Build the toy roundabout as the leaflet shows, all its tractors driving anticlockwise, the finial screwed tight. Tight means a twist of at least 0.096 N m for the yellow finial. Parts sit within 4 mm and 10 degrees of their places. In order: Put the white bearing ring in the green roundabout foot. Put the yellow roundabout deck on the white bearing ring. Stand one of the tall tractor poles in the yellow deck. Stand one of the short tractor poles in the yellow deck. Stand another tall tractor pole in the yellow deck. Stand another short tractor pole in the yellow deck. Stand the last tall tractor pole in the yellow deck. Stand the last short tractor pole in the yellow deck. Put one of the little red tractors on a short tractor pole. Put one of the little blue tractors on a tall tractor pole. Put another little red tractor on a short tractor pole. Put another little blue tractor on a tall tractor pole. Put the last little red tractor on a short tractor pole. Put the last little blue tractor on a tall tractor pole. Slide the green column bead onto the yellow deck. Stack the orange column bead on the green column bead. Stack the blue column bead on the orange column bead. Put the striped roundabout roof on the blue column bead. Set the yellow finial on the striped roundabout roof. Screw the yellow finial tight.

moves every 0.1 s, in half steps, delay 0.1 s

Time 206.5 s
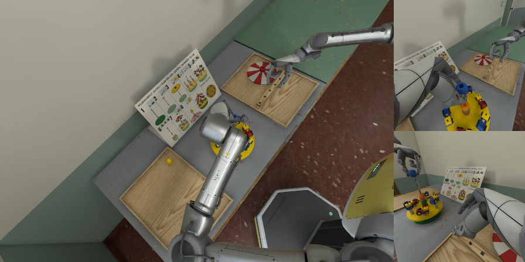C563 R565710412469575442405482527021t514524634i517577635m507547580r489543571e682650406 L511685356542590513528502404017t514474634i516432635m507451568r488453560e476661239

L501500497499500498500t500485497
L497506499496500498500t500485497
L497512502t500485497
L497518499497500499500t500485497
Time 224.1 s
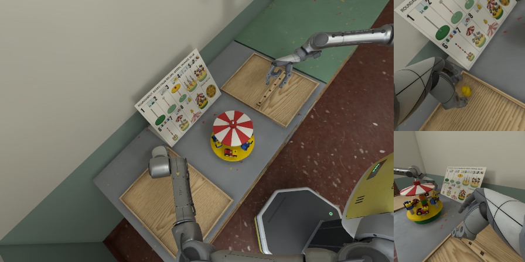C563 R565709413470575442405483527028t513520634i517581636m507547580r489543571e682652405 L432740335500600500539500408047t513481634i526418636m507418635r490457571e479670234

hold
R500498496
L498498497
hold
hold
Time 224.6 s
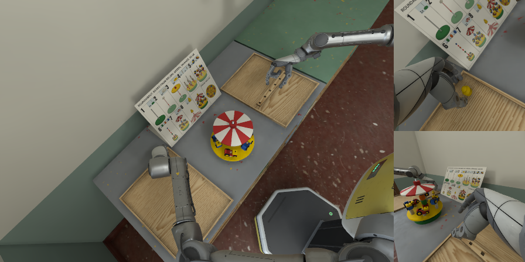C563 R564710412469575442405483527028t513520634i517581636m507547580r489543571e682652405 L432740335500600500539500408047t513481634i526418636m507418635r490457571e479670234

hold
L503512498t500497500i500504500m500503500
L503526498t501495500i500506500m500505500
R499498498 L502534499m500505500e508512516
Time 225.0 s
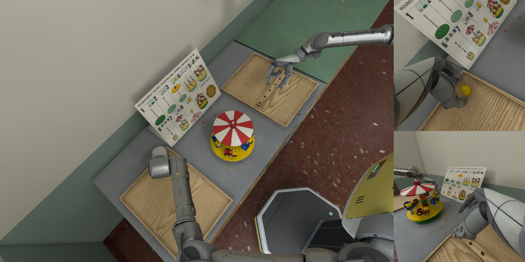C563 R565709412470575442405483527028t513520634i517581636m507547580r489543571e682652405 L432743335500600500539500408042t514479634i526421636m507420635r490457571e480672234

L501530497t501496500i500506500m500505500e507510515
L501518497501498502500t501496500i500506500m500505500e506508510
Li500506500m500505500
Lt501496500i500506500m500505500
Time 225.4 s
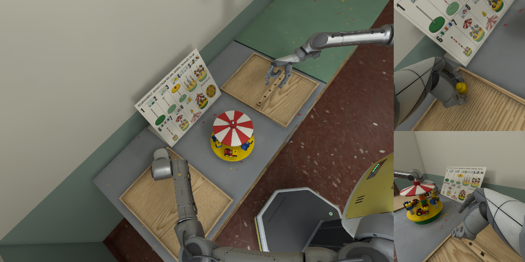C563 R564709412470575442405483527028t513520634i517581636m507547580r489543571e682652405 L432747335500600500540500408031t515474634i526428636m507426635r490457571e481673236

Lt501496500i500506500m500505500
Lt501496500i500506500m500505500
Lt500499500m500505500
Lt500501500i500501499m500505500
